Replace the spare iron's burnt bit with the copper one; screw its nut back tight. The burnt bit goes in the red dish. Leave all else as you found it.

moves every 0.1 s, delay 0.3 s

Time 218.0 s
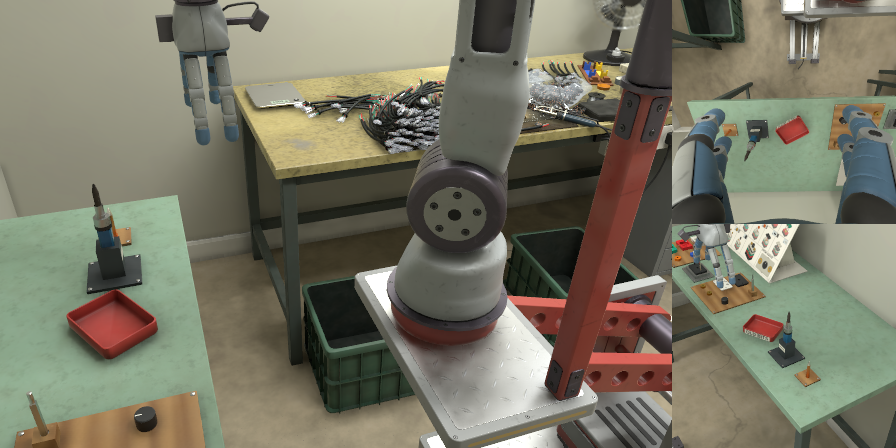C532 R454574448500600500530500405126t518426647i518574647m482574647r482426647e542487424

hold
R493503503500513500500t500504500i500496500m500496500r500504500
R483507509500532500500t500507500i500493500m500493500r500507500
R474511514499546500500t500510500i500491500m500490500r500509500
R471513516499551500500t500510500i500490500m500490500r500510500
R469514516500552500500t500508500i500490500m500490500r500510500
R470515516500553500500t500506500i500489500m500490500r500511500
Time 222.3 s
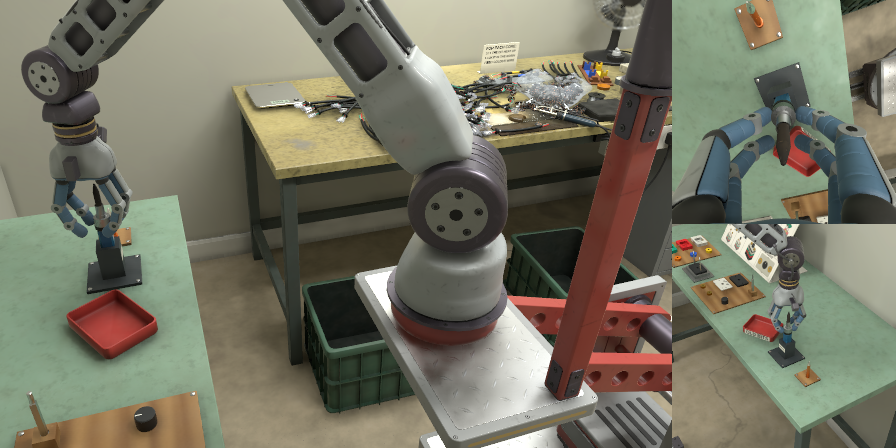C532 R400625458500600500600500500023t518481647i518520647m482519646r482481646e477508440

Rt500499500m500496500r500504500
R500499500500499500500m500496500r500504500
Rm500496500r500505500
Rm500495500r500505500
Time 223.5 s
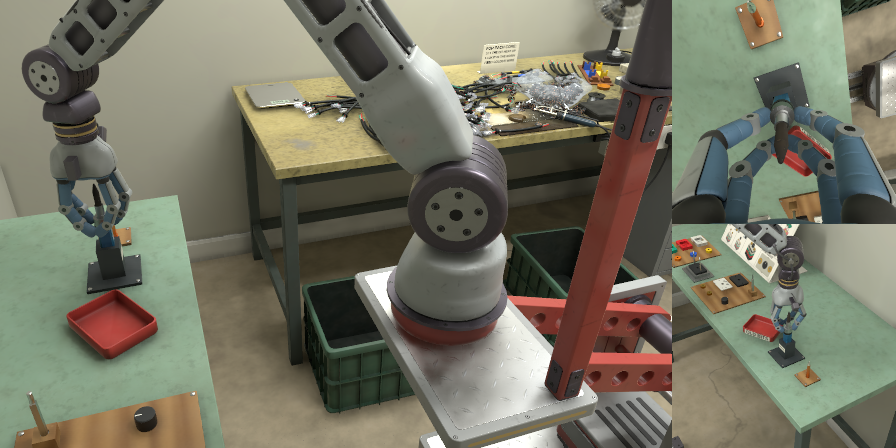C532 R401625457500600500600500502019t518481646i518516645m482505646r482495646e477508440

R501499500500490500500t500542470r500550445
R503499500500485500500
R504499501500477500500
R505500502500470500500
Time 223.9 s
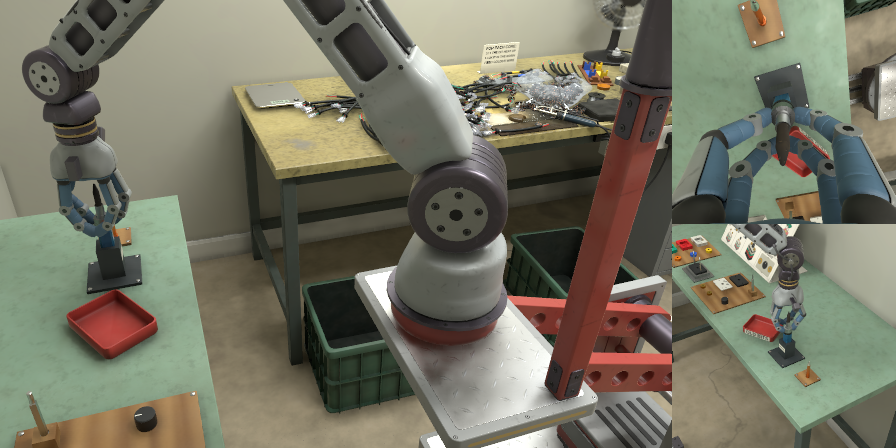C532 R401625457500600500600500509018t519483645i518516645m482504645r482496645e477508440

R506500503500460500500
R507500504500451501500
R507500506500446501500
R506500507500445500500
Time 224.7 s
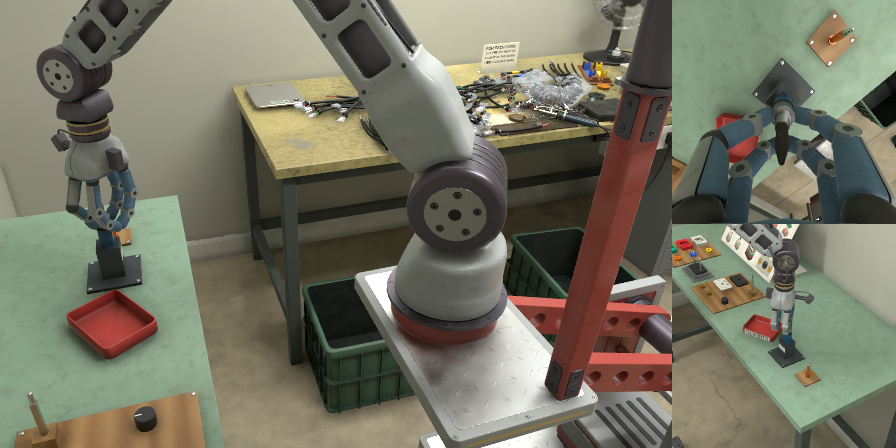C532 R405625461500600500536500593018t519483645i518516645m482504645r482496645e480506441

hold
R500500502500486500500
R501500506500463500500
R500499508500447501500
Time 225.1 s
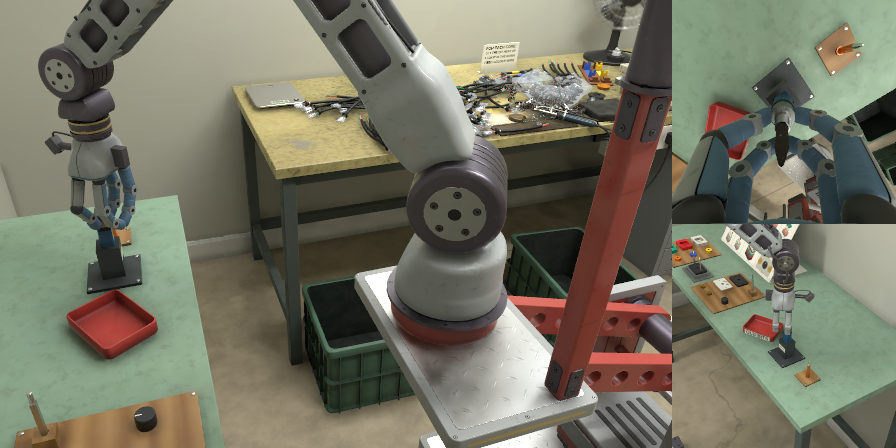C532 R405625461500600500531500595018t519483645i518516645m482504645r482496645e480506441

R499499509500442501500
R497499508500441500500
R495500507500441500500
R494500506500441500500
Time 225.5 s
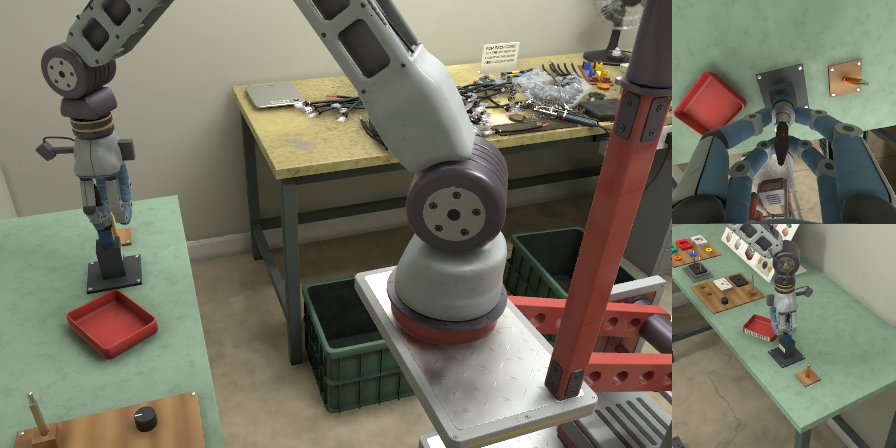C532 R405625464500600500469500595018t519483645i518516645m482504645r482496645e480507443

R493499505500441500500
R492499503500441500500
R491500501500441500500
R491499499500441500500
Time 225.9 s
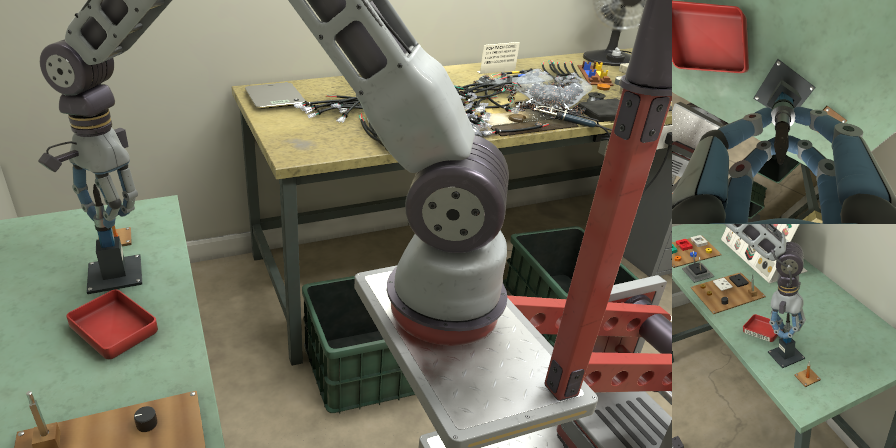C532 R402625466500600500409500541018t519483645i518516645m482504645r482496645e478508444

R492499498500440500500
R492499496500440500500
R493500495500441500500
R495500493500441500500
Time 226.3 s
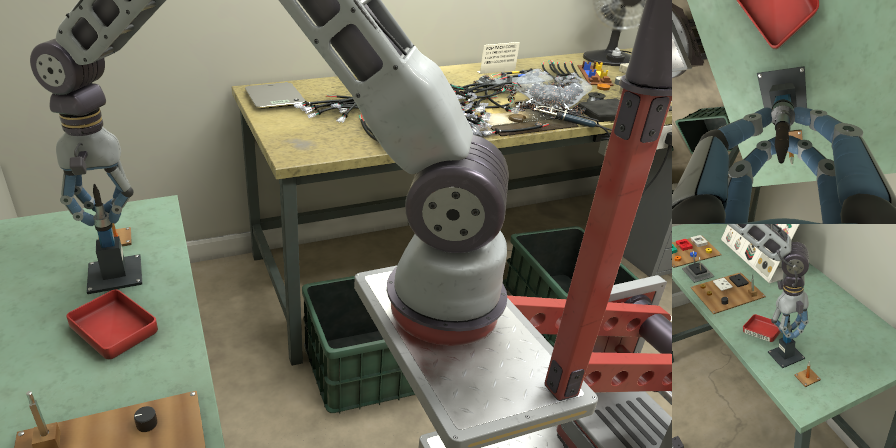C532 R399625466500600500408500460018t519483645i518516645m482504645r482496645e476510444

R496499492500441500500
R498499492501441500500
R500499491501441500500
R502499491500440500500
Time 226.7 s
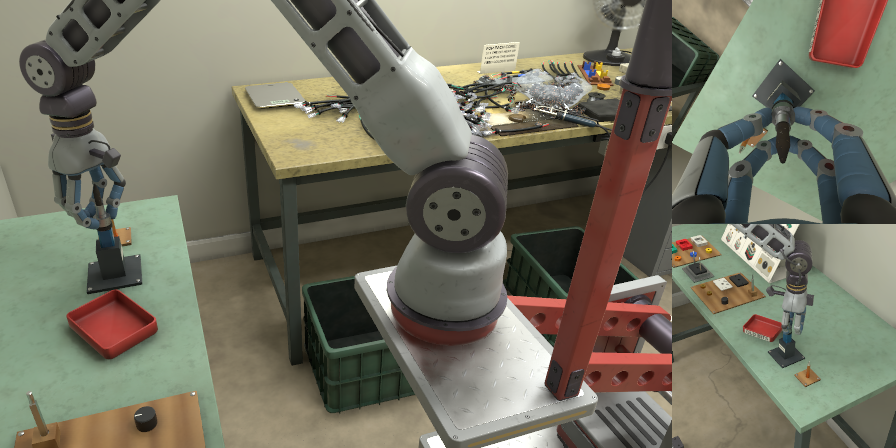C532 R396625463500600500468499405018t519483644i518516645m482504645r482496645e474511443

R504499491500441500500t500540473i501446453m500451449r500549448
R505499493500441500500t500521490i501468483m500470480r500530480
R507499494500441500500t500500499i500499500m500499500r500501500
R506500496500455500500t500499500i500500501m500500501r500500501
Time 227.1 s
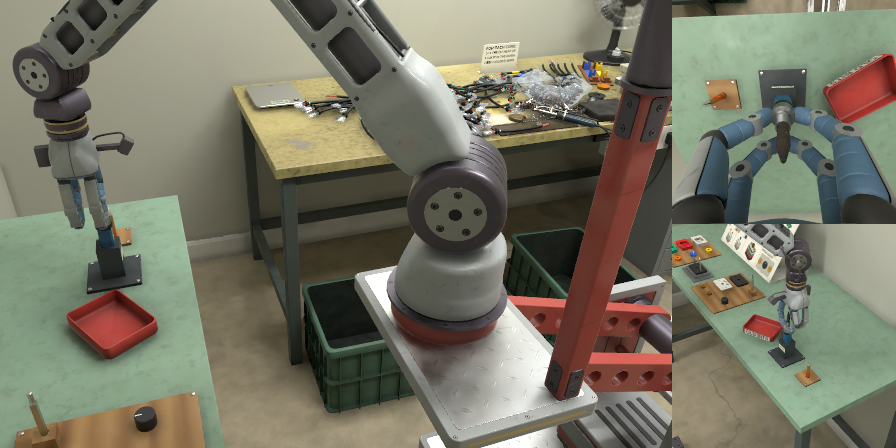C532 R397625460500600500548500412018t519483645i518516645m482504645r482496645e474510441

R503500498500478500500i500500499m500500499r500500499
R500500499500494500500t500501500i500500499m500499499r500501499
Rt500500499i500500499m500500499r500500499
R500500500t500496500i500504500m500505500r500495500
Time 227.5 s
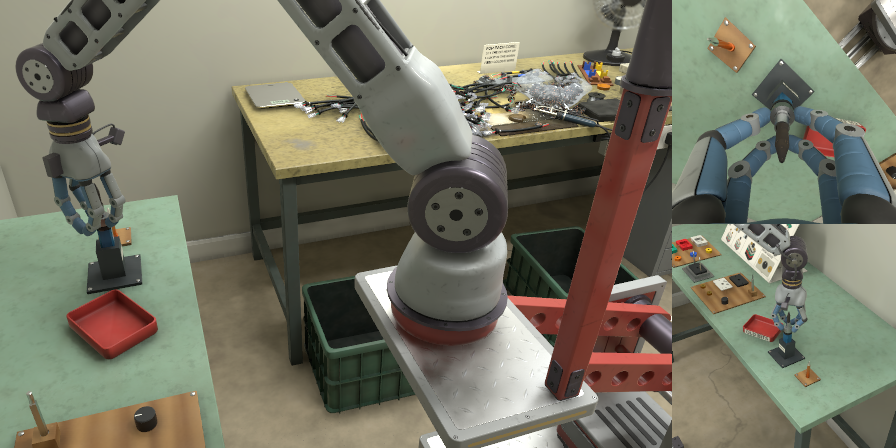C532 R399624458500600500590500456023t519480645i518518646m482507646r482493646e476509440

R500500501500508500500t500492500i500506500m500510500r500490500
R498500504500528500500t500493502i500506501m500513501r500487501
R497500507500546500500t500497501i500503501m500512501r500488501
R500500508500554500500t500500501i500500501
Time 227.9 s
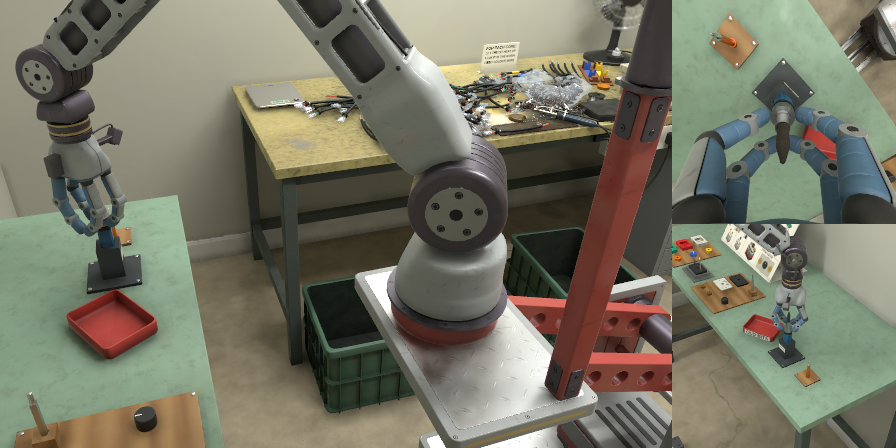C532 R399624458500600500588500453030t519476645i518522646m482511645r482489646e476509440

R503500508500554500500i500498500m500496500r500504500
R505500506500554500500t500504500i500495500m500495500r500505500
R506500504500555500500t500508500i500495500r500505500
R506499502500555500500t500510500i500495500m500497500r500503500
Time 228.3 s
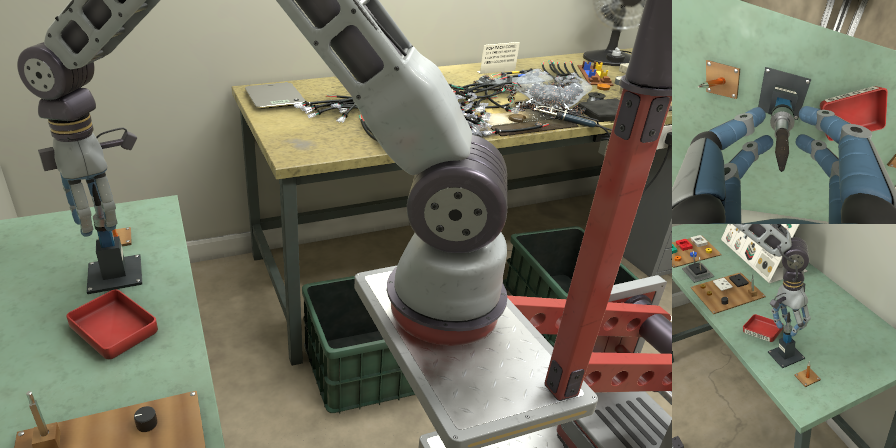C532 R398624461500600500538500408036t519473646i518524647m482521646r482479647e476509442

R504499501500555499500t500504500i500495500
R501500500499555500500t500504500i500495500
R500500500500555500500i500496499m500496499r500504499
R500500500500554500500t500500501i500499500m500499500r500501500
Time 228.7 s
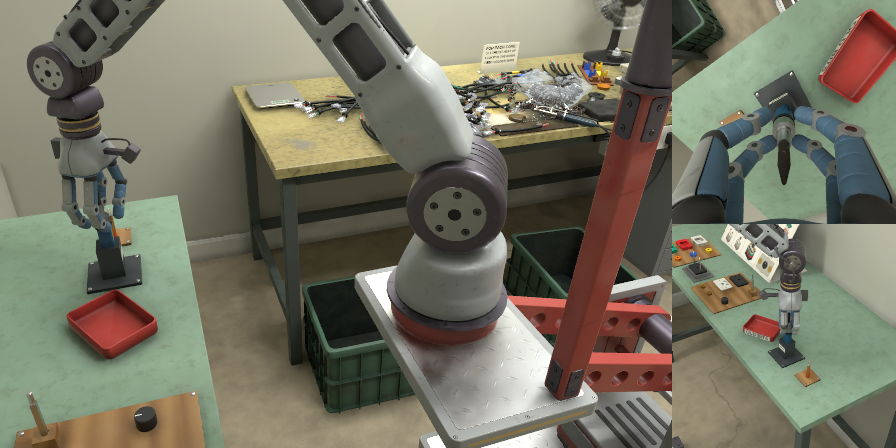C532 R401624462500600500463500407021t519482646i518518646m482516646r482484647e477508442

R500500500500554500500t500502500i500499500r500499500
R500500500499555500500t500506498i500492498m500493498r500507498
R500500500499555500500t500502499i500500501m500501500r500499500
R500500500500555500500i500501501
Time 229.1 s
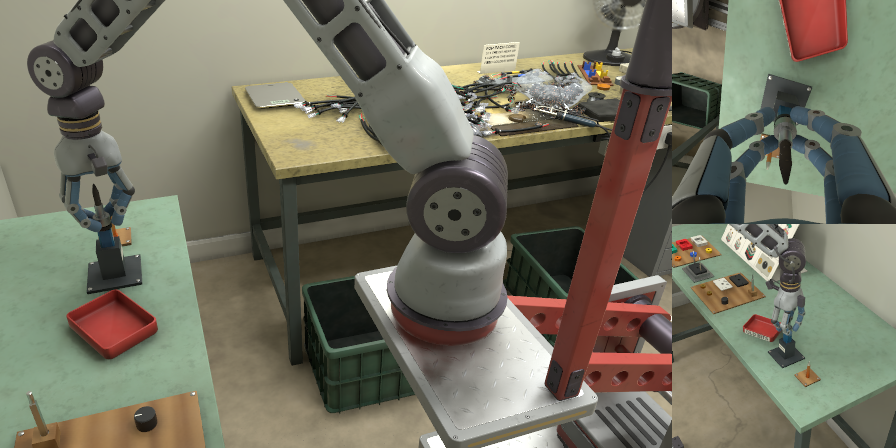C532 R401624462500600500409500459016t519483647i518515646m482514646r482486646e477508442

R500500500500554499500t500498501m500504501r500496501
R500499500500554500500
R500500500500555500500i500501500
R500500500500555500500
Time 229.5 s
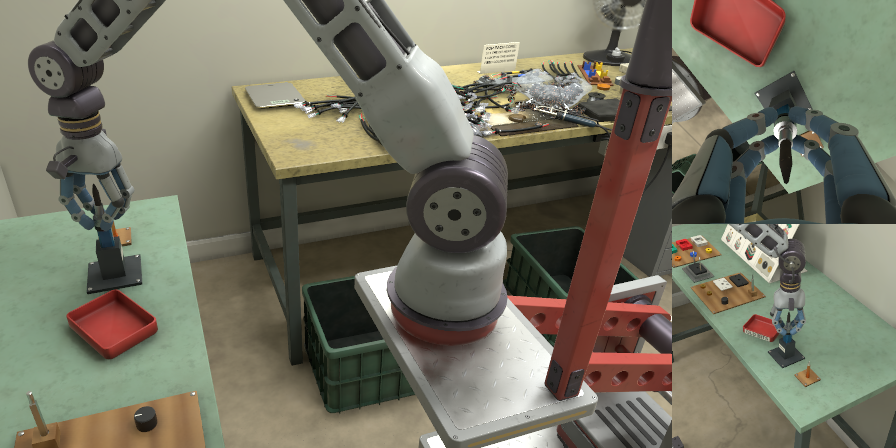C532 R401624462500600500406500535013t519485646i518514647m482514646r482486646e477508442

R499500500500555500500t500502500i500496500m500498500r500502500
R500500500500555500500t500505500i500494500m500496500r500504500
R500500499500555500500m500496500r500504500
R500500500499554500500t500505500i500494499m500496500r500505500
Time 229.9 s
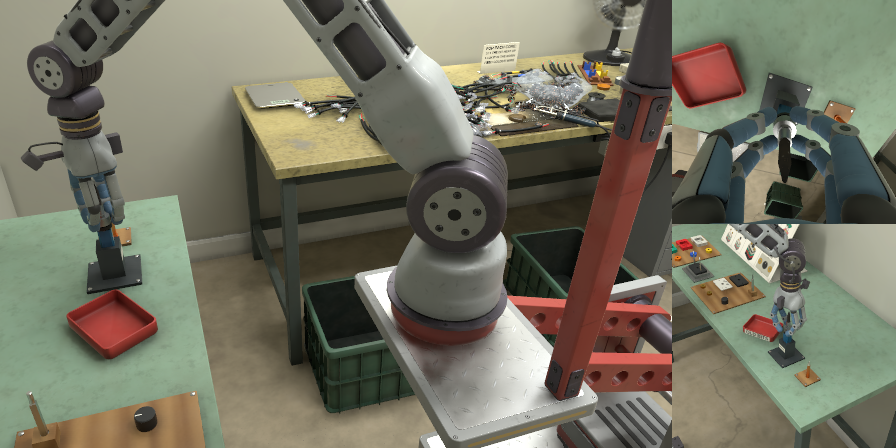C532 R401624462500600500457500590013t519485646i518514647m482514646r482486646e477508442

R500499500500546500500t500505500i500499499m500496500r500505500
R500500500500527500500t500505500i500501500m500496500r500505500
Rt500504500m500495500r500505500
Rt500501500i500500501m500498500r500502500
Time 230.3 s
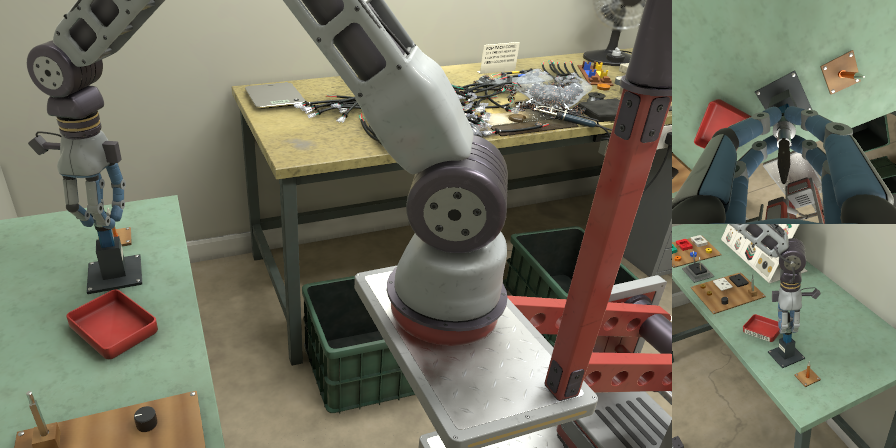C532 R401624462500600500529500596000t519492647i518508646m482510646r482491647e477508442

R501500500500500500500t500506497i500491496m500492496r500508496
Rt500512494i500482491m500483491r500517491
R500500500500491500500t500516491i500476487m500477487r500523487
R500500500500470500500t500512494i500482492m500483492r500517491
R500499500500451500500t499510495i500484493m500487494r500513493
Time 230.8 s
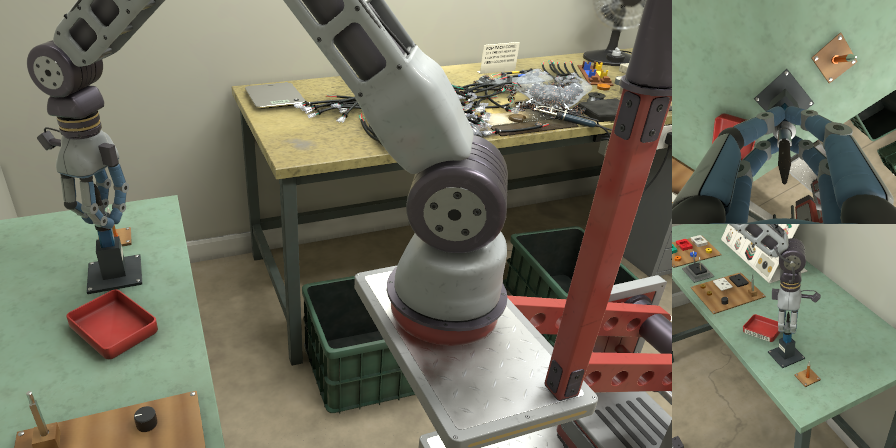C532 R401624462500600500537500593000t519495646i518507646m482506646r482495646e477508442

R500499500500442500500
R500500500500441500500t499509496i500485493m500486493r500515493
R500500500500441500500t500510495i500483491m500484491r500517491
R500499500500441500500t500512494i500481489m500482490r500520489
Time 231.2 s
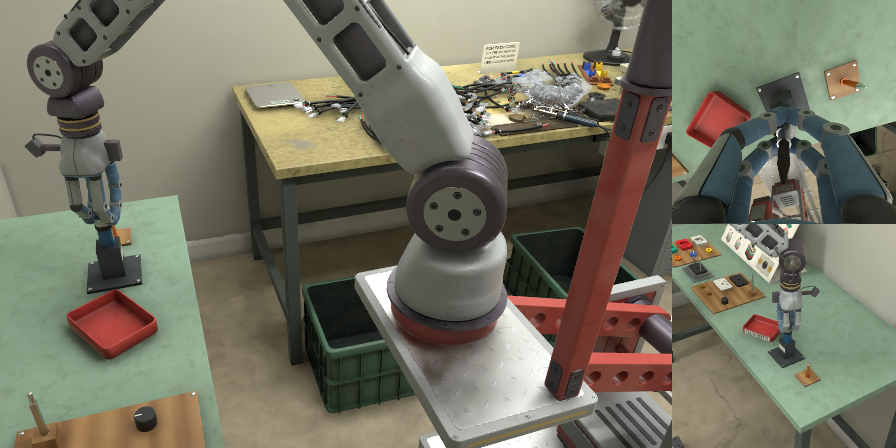C532 R401624462500600500480500598000t519498645i518505645m482504645r482496645e477508442

R500500500500440500500t499513493i500479488m500481489r500521488
R501500500500440501500
R501500500500440501500
R500499500500441500500
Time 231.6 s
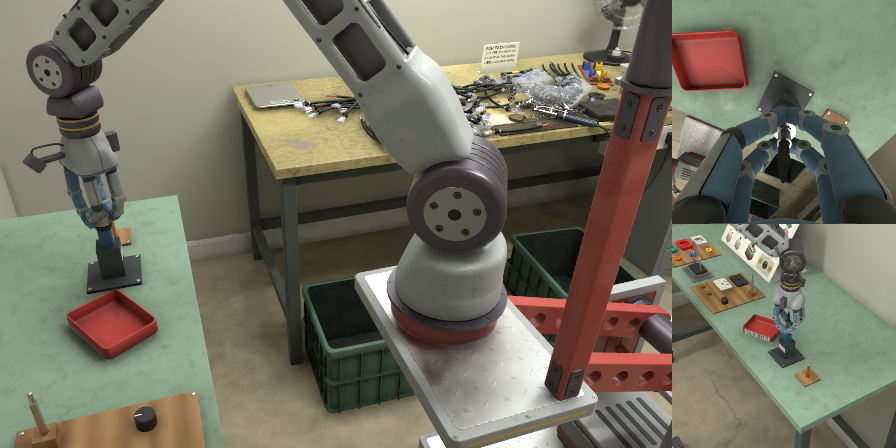C532 R400624462500600500414500551000t519498645i518505646m482503645r482496646e477508442

R500500500501441500500
R500500500500441500500
R500499500500440500500
R500500500500440500500
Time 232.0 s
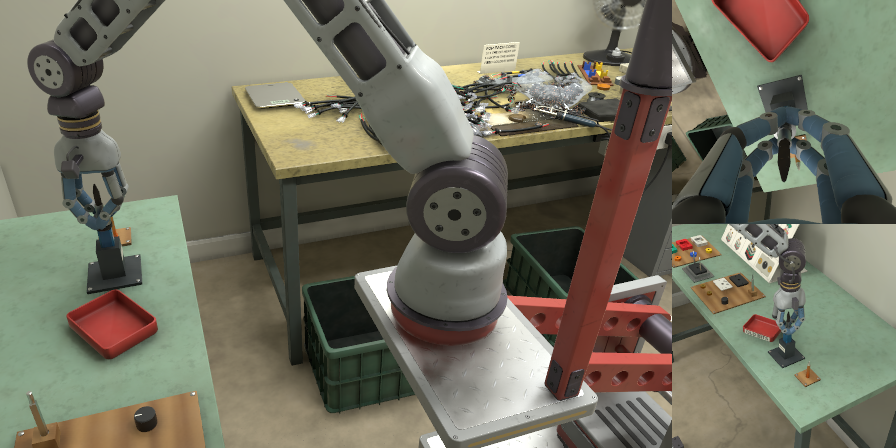C532 R401624462500600500405500470000t519499645i518505646m482503645r482496645e477508442

R500499500500441500500
R500500500500441500500
R500500500500441500500
R501499500500440501500
